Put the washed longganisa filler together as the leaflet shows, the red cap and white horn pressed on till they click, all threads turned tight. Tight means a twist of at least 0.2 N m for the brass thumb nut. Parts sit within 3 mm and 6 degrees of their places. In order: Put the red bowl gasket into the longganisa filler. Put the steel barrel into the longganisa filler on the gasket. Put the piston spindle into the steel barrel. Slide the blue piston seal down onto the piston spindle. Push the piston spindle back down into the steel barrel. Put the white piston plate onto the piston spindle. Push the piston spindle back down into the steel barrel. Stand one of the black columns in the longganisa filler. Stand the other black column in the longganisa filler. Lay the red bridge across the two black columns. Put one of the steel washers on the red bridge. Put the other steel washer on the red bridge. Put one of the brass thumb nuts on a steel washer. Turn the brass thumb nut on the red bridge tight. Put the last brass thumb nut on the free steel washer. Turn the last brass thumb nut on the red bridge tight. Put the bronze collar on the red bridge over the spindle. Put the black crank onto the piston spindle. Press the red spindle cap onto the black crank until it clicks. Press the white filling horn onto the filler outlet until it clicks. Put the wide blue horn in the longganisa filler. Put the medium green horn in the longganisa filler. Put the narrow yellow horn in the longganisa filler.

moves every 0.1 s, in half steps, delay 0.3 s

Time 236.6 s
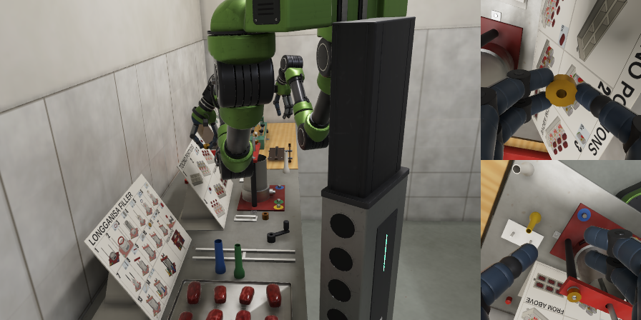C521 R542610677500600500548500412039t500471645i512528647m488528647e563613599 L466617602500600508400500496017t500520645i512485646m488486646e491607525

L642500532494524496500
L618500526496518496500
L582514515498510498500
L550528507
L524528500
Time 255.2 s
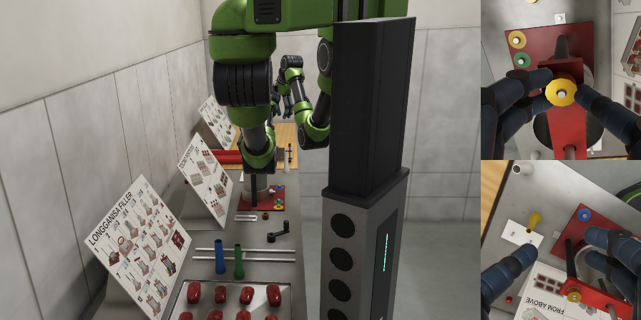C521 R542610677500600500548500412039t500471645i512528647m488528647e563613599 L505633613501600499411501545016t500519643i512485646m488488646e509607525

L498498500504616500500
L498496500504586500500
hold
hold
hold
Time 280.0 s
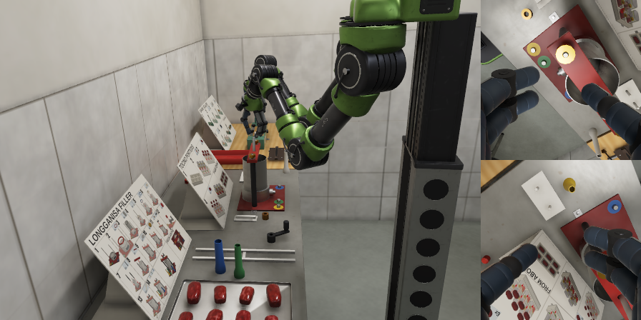C521 R508610687500600500585500447039t500471645i512528647m488528647e565613628 L507611613500600500431500573036t500527645i512474647m488474646e548606536

B470434578
B470435577
B471436576
B471438573
B473440571
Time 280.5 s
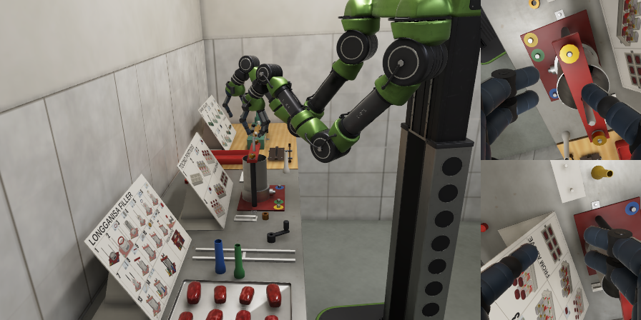C521 R489610684500600500596500473039t500471645i512528647m488528647e560613644 L509610613500600500414500551036t500527645i512474647m488474646e569606551

B474443567
B475447564
B476450560
B478454555
B480458550
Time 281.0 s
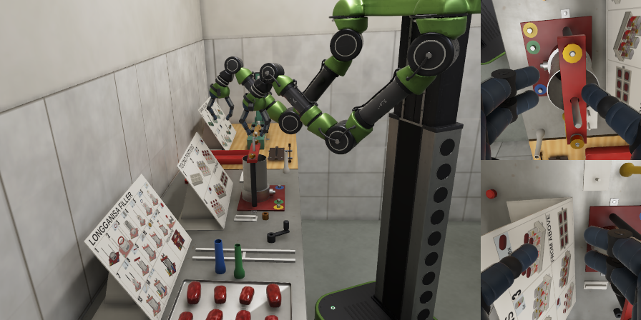C521 R472610678501600500600499498039t500471645i512528647m488528647e551613657 L509611614500600500404500527036t500527645i512474647m488474646e584606569

B482463544
B484468539
B486473533
B488479527
B491484520
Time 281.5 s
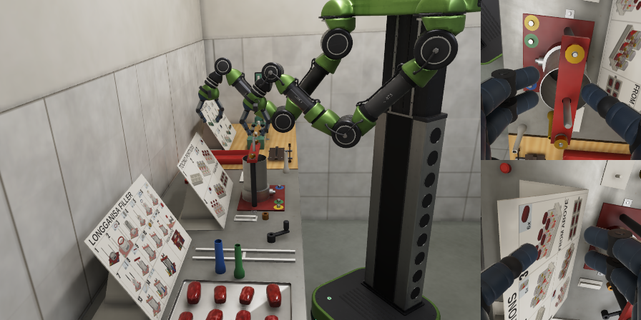C521 R461611670501600500598499518039t500471645i512528647m488528647e541613665 L510611615500600500400500507036t500527645i512474647m488474646e592606587

B494489513
hold
hold
hold
hold
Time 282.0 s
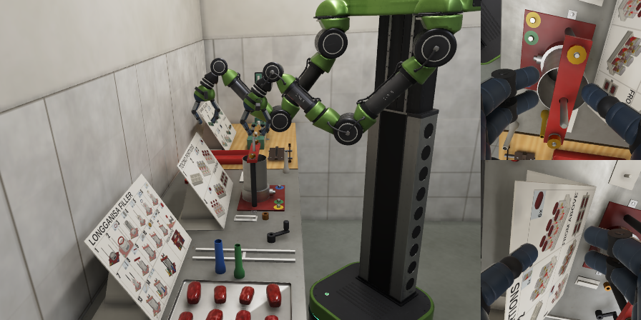C521 R458610666500600500597500525039t500471645i512528647m488528647e538613667 L510611615500600500400500501036t500527645i512474647m488474646e594606593

hold
hold
R514514512500492506500t500501500i500499500m500499500 L506510492514484496500
R528530522502480510500 L508522482530468494500
R545554539504464520500 L510534470546452491500
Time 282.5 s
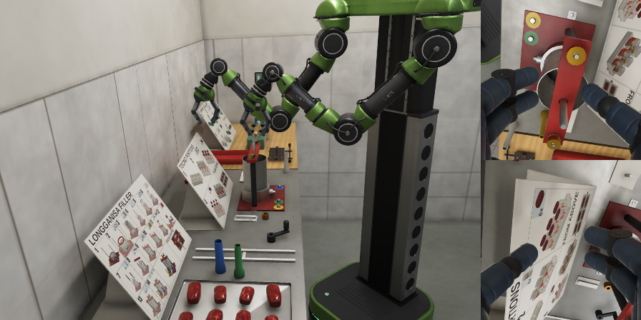C521 R458610666500600500597500525039t500471645i512528647m488528647e538613668 L510611615500600500400500501036t500527645i512474647m488474646e594606593

R557568551506452526500 L514538468554444489500
R561572555506448528500 L516542468558440487500
R557566553506452526500 L516542472558438485500
R547554545504460522500 L514542472558436485500
R537546535502470518500 L512542474558434483500
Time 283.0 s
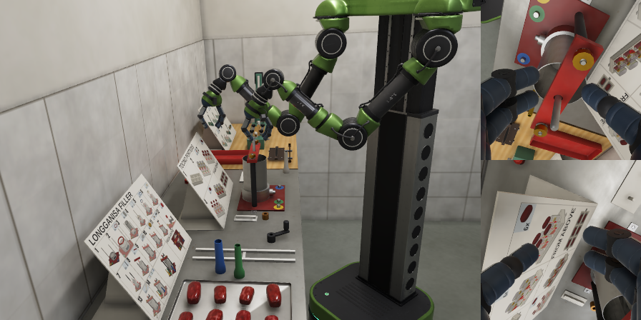C521 R465620674488599501588510546038t500472645i512527647m488527647e553621671 L512617611502596528404510473036t500527645i512474647m488474646e598610586

R526530522 L512542474556434483500
R516516510500490506500 L512540474556434483500
L514540476554434481500
L514540478554432479500
L512538480552432479500
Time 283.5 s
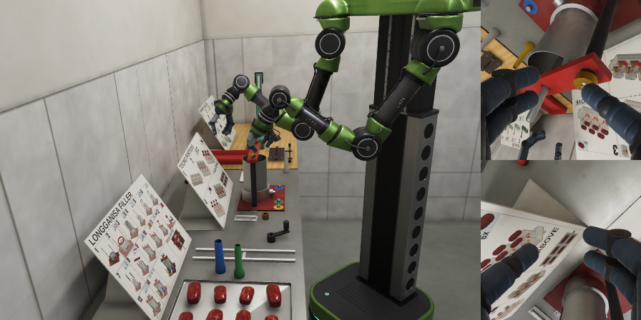C521 R471629680477597499576518562038t500472645i512527647m488527647e566626672 L514624608493580559423533446036t500527645i512474647m488474646e605616579

L510538480552432477500
L510538480550432477500
L510538482550432475500
L510538482548430475500
L510538484548430475500
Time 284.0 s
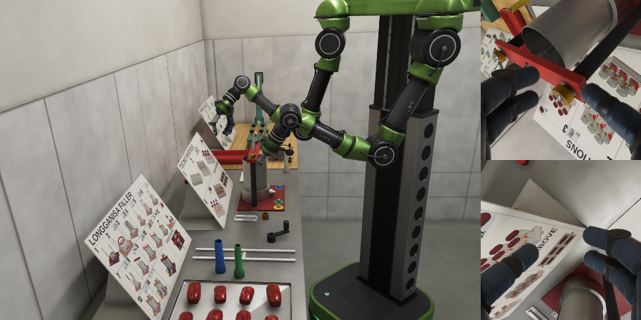C521 R471629681476597499575519563038t500472645i512527647m488527647e567626672 L515631604471558576458564436036t500527645i512474647m488474646e617622574

L510536486548430473500
L510536486546430473500
L508534486546430471500
L508536486544430469500
L506534488544430469500
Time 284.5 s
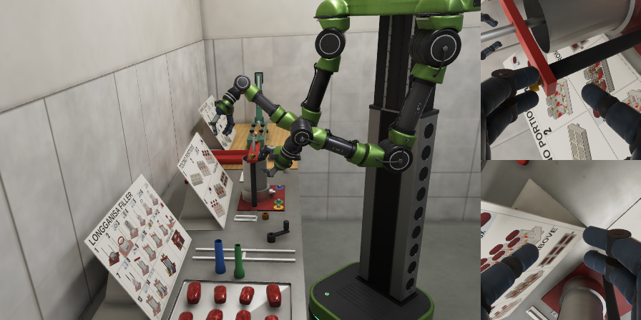C521 R471629680476597499575519563038t500472645i512527647m488527647e567626672 L516639601443540572500587451036t500527645i512474647m488474646e629626573

L506534490544430469500
L504534490543430467500
L504532490543430467500
L504532490541430465500
L502532490541430465500
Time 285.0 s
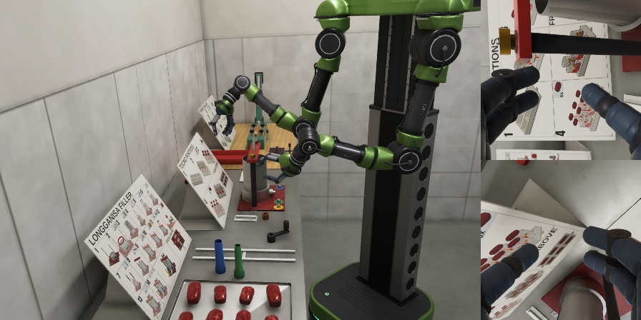C521 R471629680476597499575519563038t500472645i512527647m488527647e567626672 L516645598421535550534593488036t500527645i512474647m488474646e638628573

L502532490541430463500
L502530492541430463500
L502530490539430461500
L500530492539430461500
L500530492537432459500
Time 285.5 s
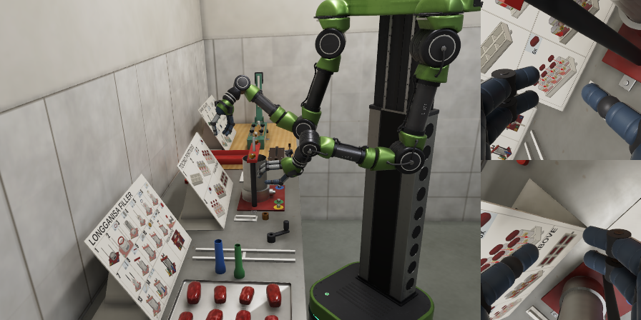C521 R471629680476597499575519563038t500472645i512527647m488527647e567626672 L516652596413545521550580534036t500527645i512474647m488474646e640629574

L498528492537432459500
L500528490537432457500
L498528490537430457500
L498530492535432457500
L498530492535432455500
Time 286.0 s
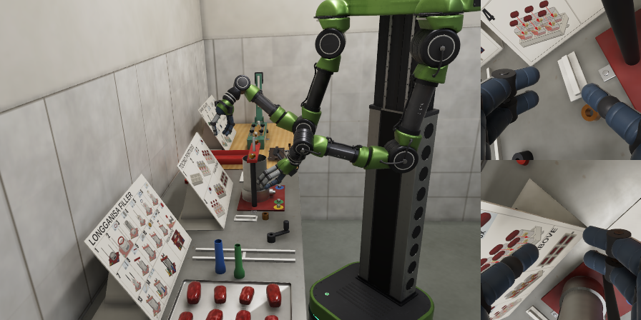C521 R471629681476597499575519563038t500472645i512527647m488527647e567626672 L515659593425566496542552574036t500527645i512474647m488474646e636628575

L498530492535432455500
L498530490535432453500
L498530490535432453500
L498530490533434452500
L498530492533434452500
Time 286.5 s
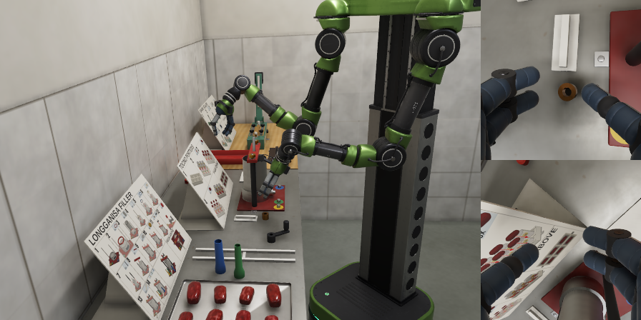C521 R471629681476597499575519563038t500472645i512527647m488527647e567626672 L515666591454587486512522597036t500527645i512474647m488474646e626625576

L498532492531438452500
L498536494527448460500
L500538496518462472500
L502530498510478484500
hold
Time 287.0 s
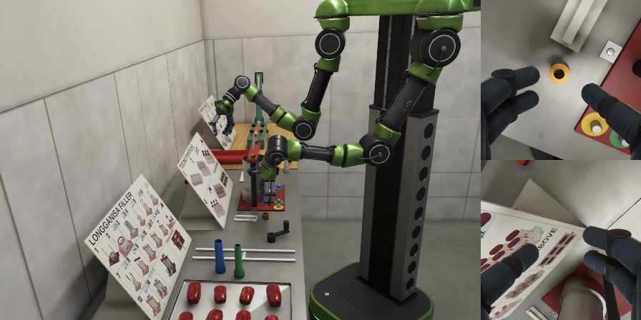C521 R471629680476597499575519563038t500472645i512527647m488527647e567626672 L515673590490599494472503596036t500527645i512474647m488474646e613620575

hold
hold
hold
L502514498
L500528496
L500542496502500500500
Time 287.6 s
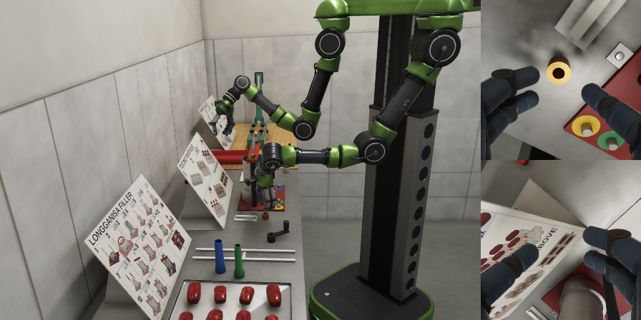C521 R471629681476597499575519563038t500472645i512527647m488527647e567626672 L515677590500600500460500592036t500527645i512474647m488474646e609618574

L500546496
L502542498
L504534500
L504522500
hold
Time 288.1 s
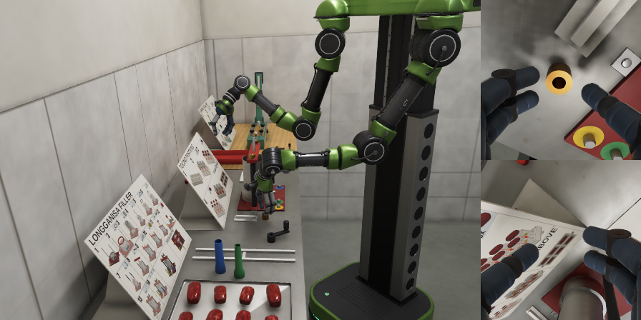C521 R471629680476597499575519563038t500472645i512527647m488527647e567626672 L515683589500600500460500592036t500527645i512474647m488474646e608618573

hold
Lt500496500i500504500m500504500
Li500505500m500505500
Lt500495500i500505500
Lt500496500i500505500m500505500
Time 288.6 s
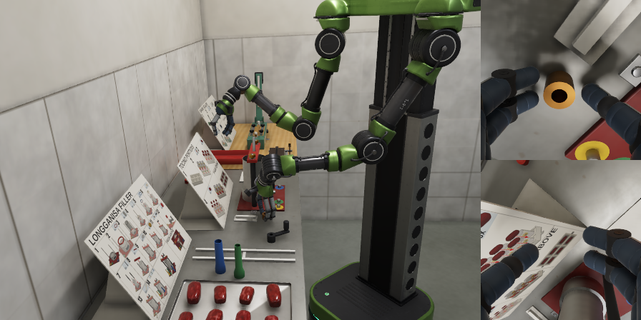C521 R471629681476597499575519563038t500472645i512527647m488527647e567626672 L515688589500600501460499592036t500527645i512474647m488474646e607617573

Lt500496500i500505500m500505500
Lt500496500i500505500m500505500
Lt500496500i500505500m500505500
Lt500496500i500505500m500505500
Lt500501500i500505500m500501500
